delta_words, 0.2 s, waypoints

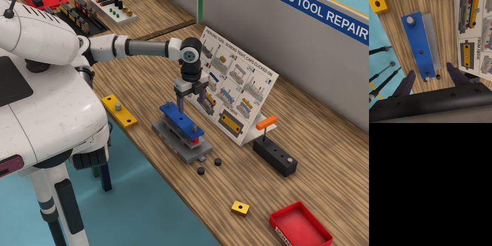R 18 960 1185, 1 100 0, 82 -1 57, 78. Base. Camera 1140, 0 66 75, 100 1 0

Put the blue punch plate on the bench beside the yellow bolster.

R left 31 down 35 away 14 tipleft 1 B499500500
